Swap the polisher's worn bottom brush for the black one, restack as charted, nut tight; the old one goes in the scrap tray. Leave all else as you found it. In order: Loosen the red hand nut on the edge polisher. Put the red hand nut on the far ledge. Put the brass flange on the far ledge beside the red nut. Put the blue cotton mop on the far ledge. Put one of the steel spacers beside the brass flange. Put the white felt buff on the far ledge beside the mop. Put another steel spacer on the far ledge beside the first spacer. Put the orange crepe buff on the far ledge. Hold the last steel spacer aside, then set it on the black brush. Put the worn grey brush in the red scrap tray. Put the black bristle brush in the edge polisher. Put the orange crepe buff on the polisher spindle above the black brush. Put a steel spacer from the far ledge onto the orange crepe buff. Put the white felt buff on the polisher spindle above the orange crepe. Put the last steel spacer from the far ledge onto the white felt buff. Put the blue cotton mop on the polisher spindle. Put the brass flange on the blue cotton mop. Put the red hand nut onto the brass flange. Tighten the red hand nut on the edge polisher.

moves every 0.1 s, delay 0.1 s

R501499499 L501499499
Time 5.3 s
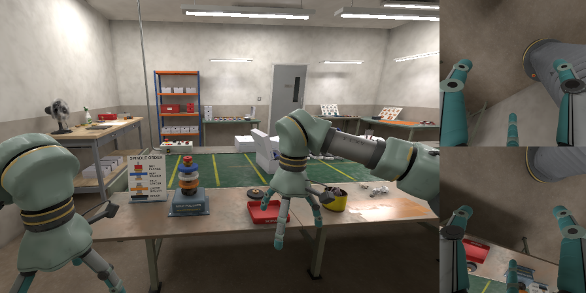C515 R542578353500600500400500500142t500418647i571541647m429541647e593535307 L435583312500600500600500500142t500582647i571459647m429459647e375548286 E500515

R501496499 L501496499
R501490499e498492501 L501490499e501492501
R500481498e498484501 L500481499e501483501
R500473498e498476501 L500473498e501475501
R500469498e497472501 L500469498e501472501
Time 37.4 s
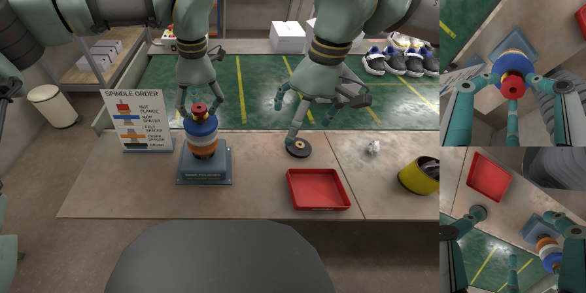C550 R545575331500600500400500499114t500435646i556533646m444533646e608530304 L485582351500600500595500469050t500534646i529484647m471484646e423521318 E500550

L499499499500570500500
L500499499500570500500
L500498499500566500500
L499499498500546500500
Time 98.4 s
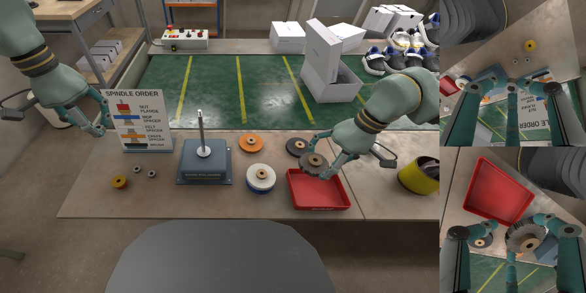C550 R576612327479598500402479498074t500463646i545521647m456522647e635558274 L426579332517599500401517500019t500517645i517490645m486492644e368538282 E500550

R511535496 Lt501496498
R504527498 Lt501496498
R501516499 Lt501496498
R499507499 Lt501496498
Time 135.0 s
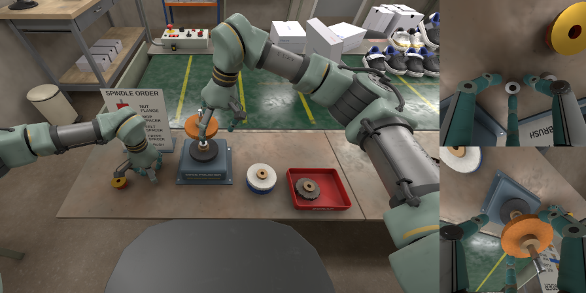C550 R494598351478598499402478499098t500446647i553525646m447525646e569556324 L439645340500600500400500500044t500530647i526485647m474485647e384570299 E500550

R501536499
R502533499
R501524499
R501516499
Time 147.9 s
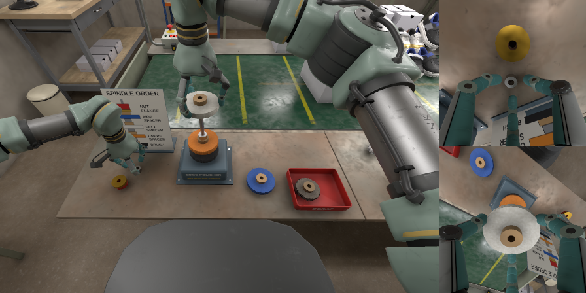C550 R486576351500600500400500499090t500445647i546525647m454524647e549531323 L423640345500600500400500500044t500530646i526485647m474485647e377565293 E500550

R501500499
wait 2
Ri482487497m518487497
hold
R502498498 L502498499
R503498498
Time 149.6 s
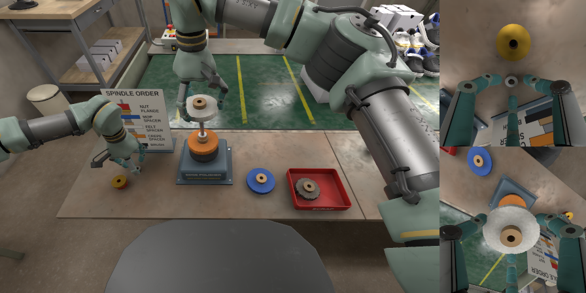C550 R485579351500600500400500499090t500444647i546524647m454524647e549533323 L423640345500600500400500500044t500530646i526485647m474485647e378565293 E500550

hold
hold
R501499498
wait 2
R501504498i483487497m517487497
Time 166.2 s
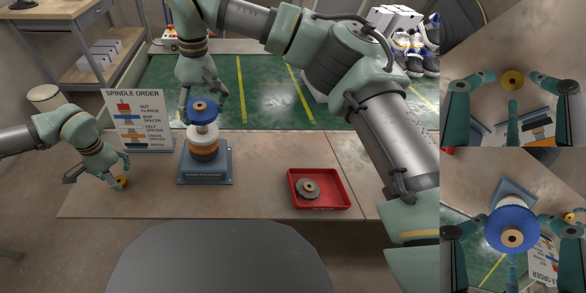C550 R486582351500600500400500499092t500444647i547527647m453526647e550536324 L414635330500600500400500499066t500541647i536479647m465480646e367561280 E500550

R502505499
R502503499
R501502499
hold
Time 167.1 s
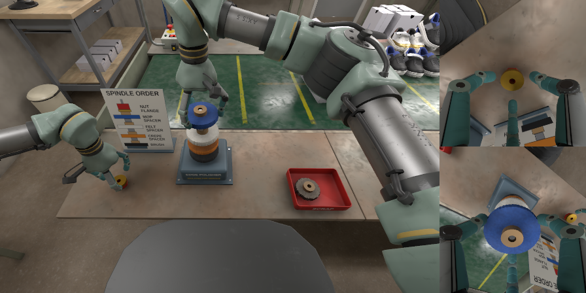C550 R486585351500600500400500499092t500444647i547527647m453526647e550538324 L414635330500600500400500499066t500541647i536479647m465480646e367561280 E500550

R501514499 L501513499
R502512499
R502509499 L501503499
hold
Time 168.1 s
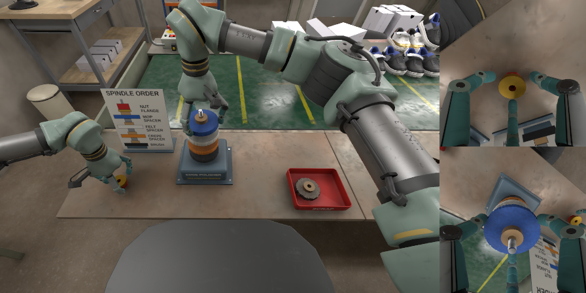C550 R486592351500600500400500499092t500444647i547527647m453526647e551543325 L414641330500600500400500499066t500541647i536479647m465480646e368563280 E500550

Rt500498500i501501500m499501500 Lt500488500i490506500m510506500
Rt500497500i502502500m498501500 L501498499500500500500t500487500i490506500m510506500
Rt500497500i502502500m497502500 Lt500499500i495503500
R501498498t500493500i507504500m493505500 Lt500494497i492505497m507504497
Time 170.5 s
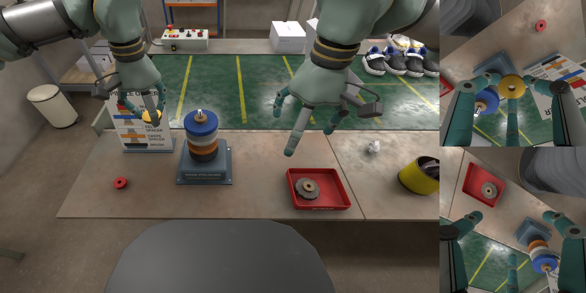C550 R541571321500600500400500499113t500435647i556532647m444532647e606534307 L458578344500600500400500500042t500528646i527485646m476485646e395532308 E500550

L565488516
R500499499 L557494514
L542501510i478511490m518510491
L527507506
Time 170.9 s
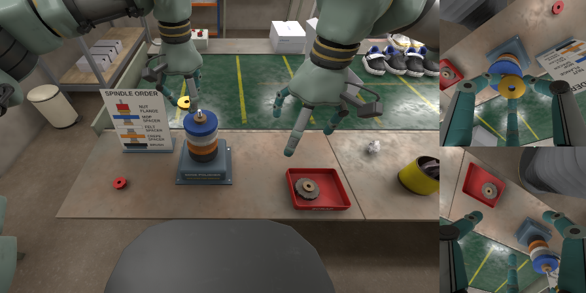C550 R541571321500600500400500499113t500435647i556532647m444532647e605534307 L480574350500600499400500500042t500528646i527485646m476485646e416527317 E500550

L513512502
L505512500
L501508499
L500503499
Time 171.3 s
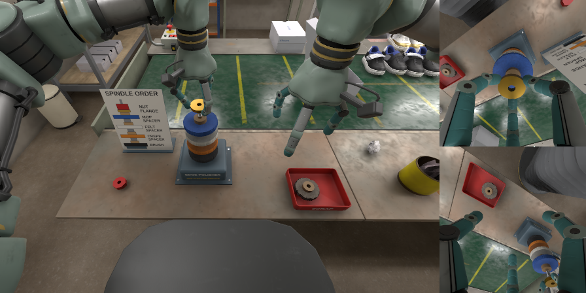C550 R541571321500600500400500499113t500435647i556532647m444532647e606534307 L486578351500600500400500500042t500528646i527484646m476486646e423529320 E500550

hold
hold
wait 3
R498499499 L498499499
R497498499 L497499498i479513490m519508492
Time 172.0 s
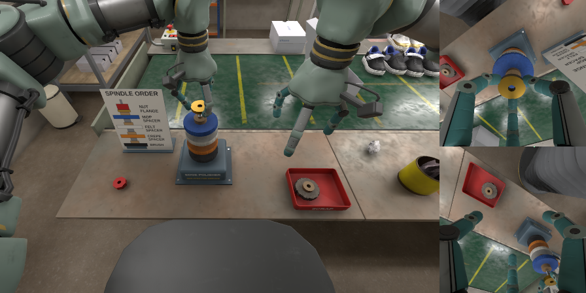C550 R541571321500600500400500499113t500435647i556532647m444532647e606534307 L486579351500600500400500500042t500528646i527484646m476486646e423530320 E500550

hold
hold
L499498499
hold
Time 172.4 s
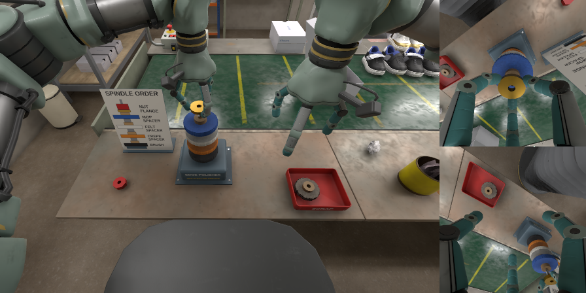C550 R540571321500600500400500499113t500435647i556532647m444532647e605534307 L485579351500600500400500500042t500528646i527485646m476485646e423530320 E500550

hold
L499500499
L499501500
L499504500
L499505499
L499505498
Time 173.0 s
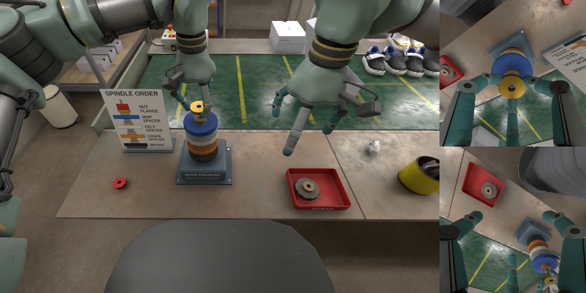C550 R540571321500600500400500499113t500435647i556532647m444532647e605534307 L485580351500600500400500500042t500528646i527485646m476485646e423530320 E500550

L499504499
L499502499i478511490
hold
hold
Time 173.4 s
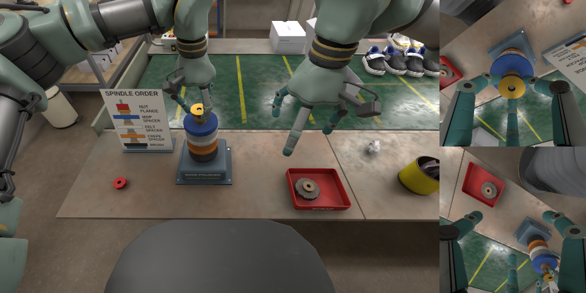C550 R540571321500600500400500499113t500435647i556532647m444532647e605534307 L485582351500600500400500500042t500528646i527485646m476485646e422532321 E500550

hold
L500503498
L500508498
L500510498
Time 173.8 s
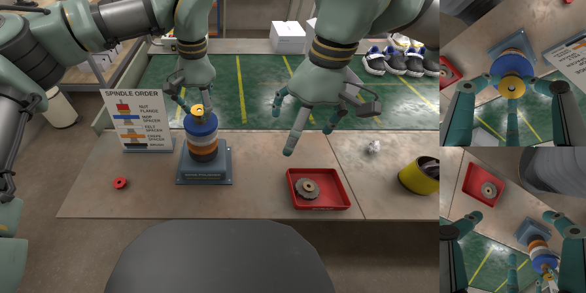C550 R540571321500600500400500499113t500435647i556532647m444532647e605534307 L485583351500600500400500500042t500528646i527484646m476485646e422532321 E500550

L499508499
L499505499
L499503499
hold
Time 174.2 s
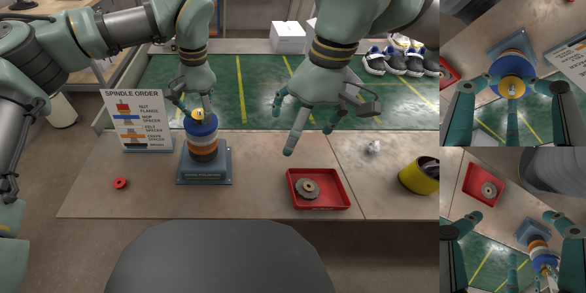C550 R540571321500600500400500499113t500435647i556532647m444532647e605534307 L485586351500600500400500500042t500528646i527484646m476485646e422535321 E500550

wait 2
L500499498t501489496i483509493m514507494
Lt500496499i494503498m505502498
Lt500501500i501500500m499500500
Lt500502500i502499500m499499500
Lt500503500i503499500m498499500
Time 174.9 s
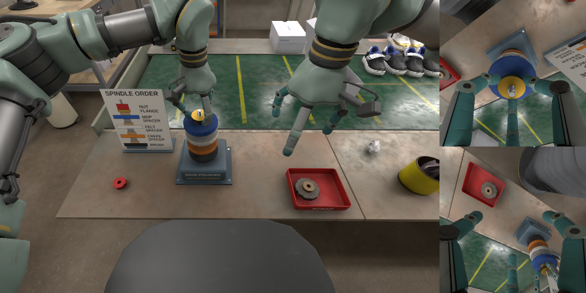C550 R540571321500600500400500499113t500435647i556532647m444532647e605534307 L485587351500600500400500500044t500529646i528484647m475485646e422535321 E500550

L499497499t500504500i503498500m497498500
L499491499t500507500i505497500m494497500
L497483499i503498500
L488479499
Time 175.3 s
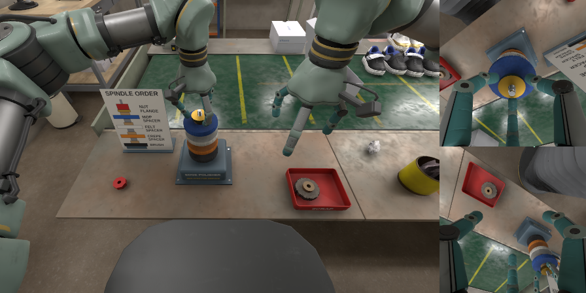C550 R540571321500600500400500499113t500435647i556532647m444532647e605534307 L485586351500600500400500500053t500534646i531482647m471483646e422535321 E500550

L475480497
L456487492t500501500
L441493486
L432503479
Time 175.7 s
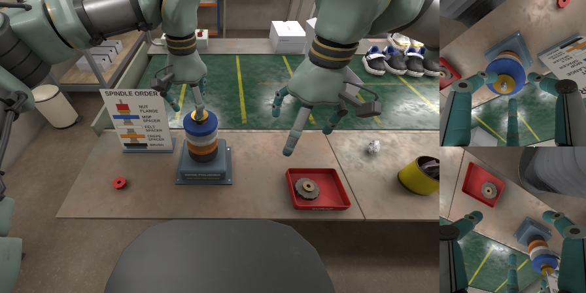C550 R540571321500600500400500499113t500435647i556532647m444532647e605534307 L478580351500600500400500500059t500537646i533481647m468481646e415530318 E500550

L431512474
L436527475500500500500
L442539478
L447549481
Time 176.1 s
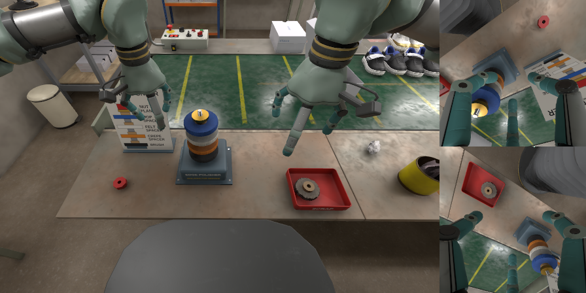C550 R540571321500600500400500499113t500435647i556532647m444532647e606534307 L455583343500600500400500500060t500538646i533481647m468481646e394534308 E500550

L449552482
L450553482
L450553482
L451553483
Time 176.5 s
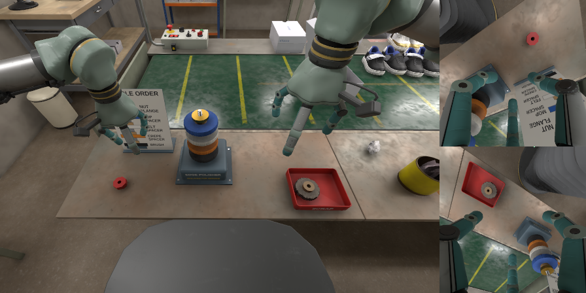C550 R540571322500600500400500499113t500435647i556532647m444532647e606534307 L436602337500600500400500500060t500538646i533481647m468481646e378545296 E500550

L453553483
L461549487
L471546489
L482541493
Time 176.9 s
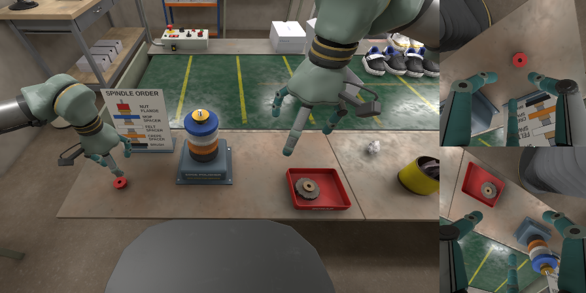C550 R540571322500600500400500499113t500435647i556532647m444532647e606534307 L420621332500600500400500500060t500538646i533481647m468481646e368555284 E500550

L489538495
L495529497
L498520498
L500510499
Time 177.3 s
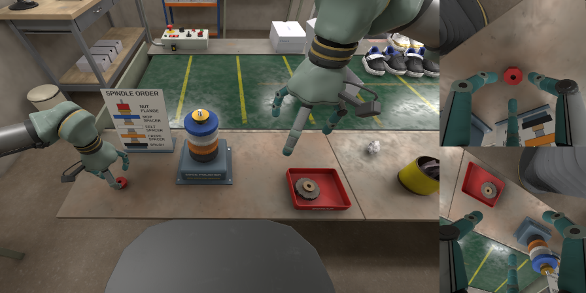C550 R540571322500600500400500499113t500435647i556532647m444532647e606534307 L414635330500600500400500500060t500538646i533481647m468481646e367561280 E500550

hold
hold
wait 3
L502498499
L503498500
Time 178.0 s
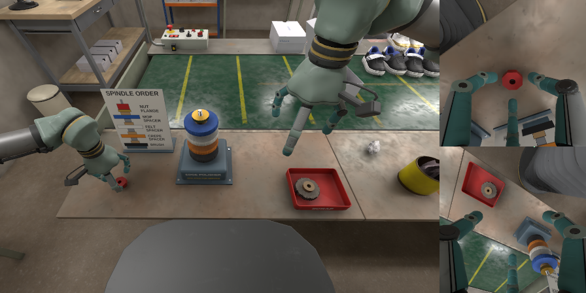C550 R540571322500600500400500499113t500435647i556532647m444532647e606534307 L414638330500600500400500500060t500538646i533481647m468481646e367562280 E500550

hold
hold
hold
L500506499
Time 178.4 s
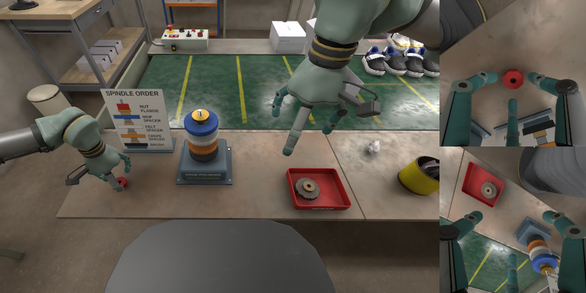C550 R540571322500600500400500499113t500435647i556532647m444532647e606534307 L414638330500600500400500500060t500538646i533481647m468481646e367562280 E500550

L499513499
L499518498
L499516499e503504504
L500511499e503503504
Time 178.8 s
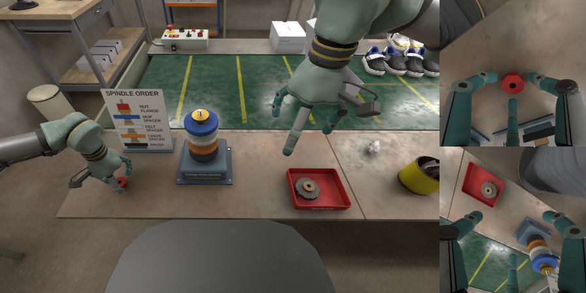C550 R540571322500600500400500499113t500435647i556532647m444532647e606534307 L414642330500600500400500500060t500538646i533481647m468481646e367564280 E500550

hold
hold
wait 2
Lt500492500i493504500m507504500
Lt500489500i489506500m510506500
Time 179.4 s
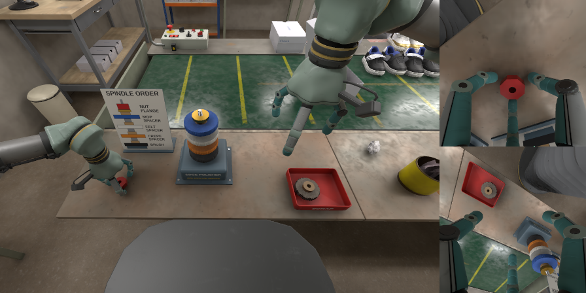C550 R540571322500600500400500499113t500435647i556532647m444532647e606534307 L414645330500600500400500500060t500538646i533481647m468481646e368565281 E500550

Lt500488500i489506500
Lt500498500i498501499m501500500
Lt500496498i494504497m506503498
Lt500490496i486509493m514508494
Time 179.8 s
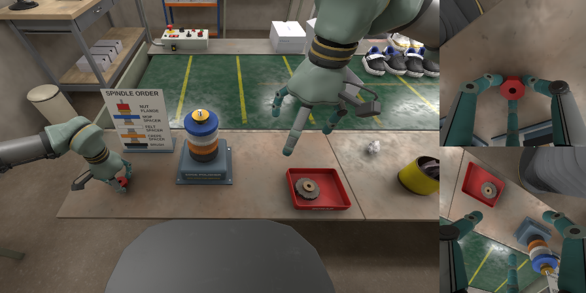C550 R540571322500600500400500499113t500435647i556532647m444532647e606534307 L414645330500600500400500500041t500528647i524485647m475486646e368565281 E500550

Lt500484494i480512491m520512491
hold
hold
L501497499m517510492
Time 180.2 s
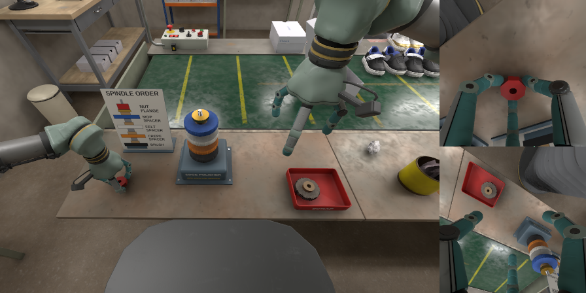C550 R540571322500600500400500499113t500435647i556532647m444532647e606534307 L414645330500600500400500500037t500527646i523487646m477487646e368565281 E500550

L501489499500498500500
L501478499500496500500i482510491
L504460500500493500500
L509444501500490500500
L520434505500488500500
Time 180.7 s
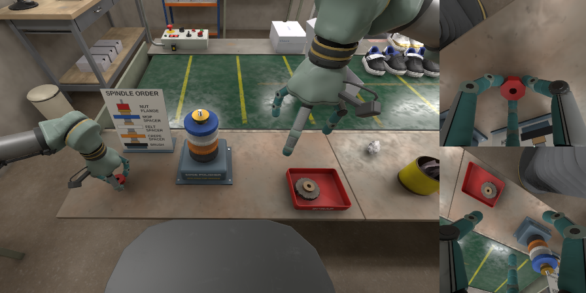C550 R540571322500600500400500499113t500435647i556532647m444532647e606534307 L414638330500600500400500495037t500527646i523487646m477487646e367562280 E500550

L531431508500487500500
L542434512500487500500
L547436513500486500500
L549438514500486500500e534470541
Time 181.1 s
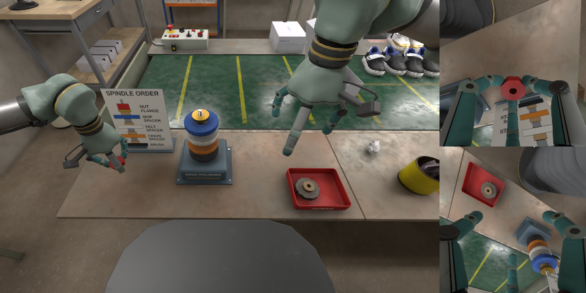C550 R540571322500600500400500499113t500435647i556532647m444532647e606534307 L423615333500600501402500480037t500527646i523487646m477487646e370554287 E500550

L549438514500486500500e535467538
L549438514500487500500
L550439514500487500500
L553442514500487500500
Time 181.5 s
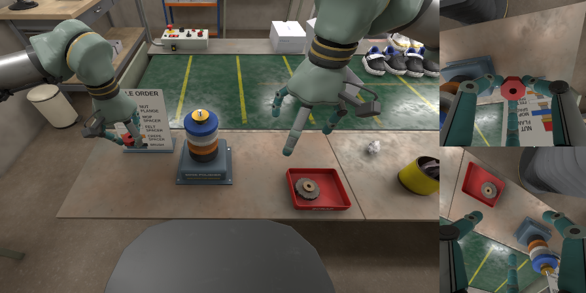C550 R540571322500600500400500499113t500435647i556532647m444532647e605534307 L440594339500600501407500464037t500527646i523487646m477487646e382543299 E500550

L556447515500486500500
L563460516500486500500
L568473518500486500500
L567485517500487499500
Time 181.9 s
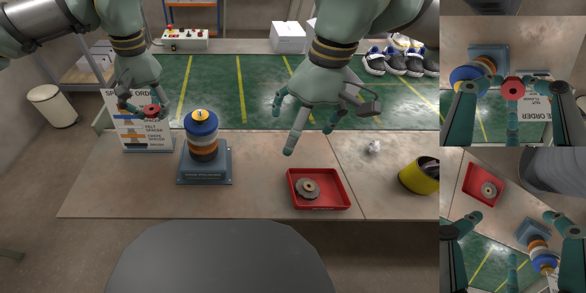C550 R540571322500600500400500499113t500435647i556532647m444532647e605534307 L460575344500600500414500449037t500527646i523487646m477487646e400531311 E500550

L560492515500489499500
L544501510500492499500
R499499498 L530508506501495500500
L515512503501497500500
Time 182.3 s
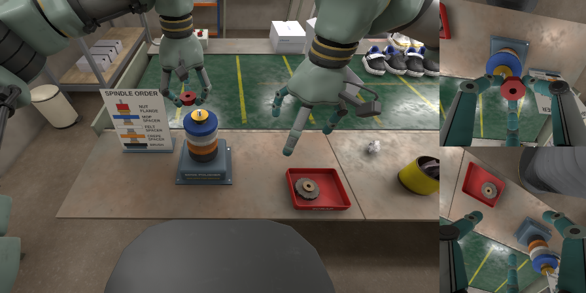C550 R540571321500600500400500499113t500435647i556532647m444532647e605534307 L481572350500600499422500437037t500527646i523487646m477487646e419528319 E500550

L506513501
L501509500
hold
hold
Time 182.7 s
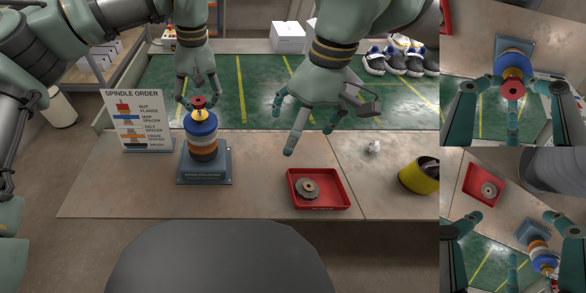C550 R540571321500600500400500499113t500435647i556532647m444532647e605534307 L485577351500600500424500435037t500527646i523487646m477487646e423531321 E500550

hold
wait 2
L498499498
L497499498
hold
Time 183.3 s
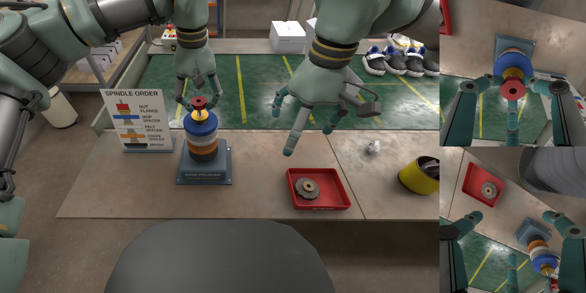C550 R540571321500600500400500499113t500435647i556532647m444532647e605534307 L485577351500600500424500435037t500527646i523487646m477487646e423532321 E500550

hold
hold
L500501498
L500504498
L500506498
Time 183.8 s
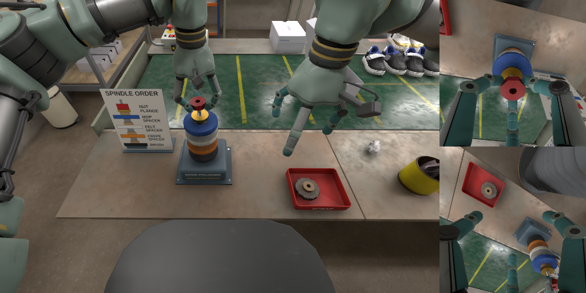C550 R540571321500600500400500499113t500435647i556532647m444532647e605534307 L485577351500600500424500435037t500527646i523487646m477487646e423532321 E500550

L500506499
L500505499i482509492m517511492
L500504499
L499503498
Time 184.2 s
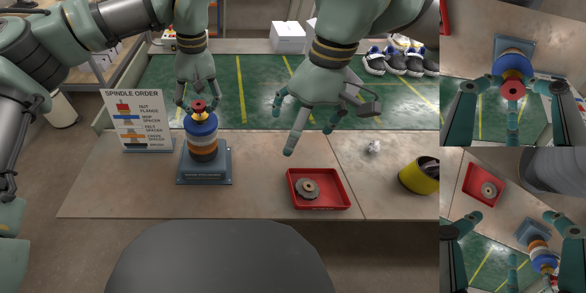C550 R540571321500600500400500499113t500435647i556532647m444532647e605534307 L485579351500600500424500435037t500527646i523487646m477487646e423534321 E500550

hold
hold
hold
L499501499t500482492i478513489m522513488
L499503499500501500500t500472485i467519478m533520477
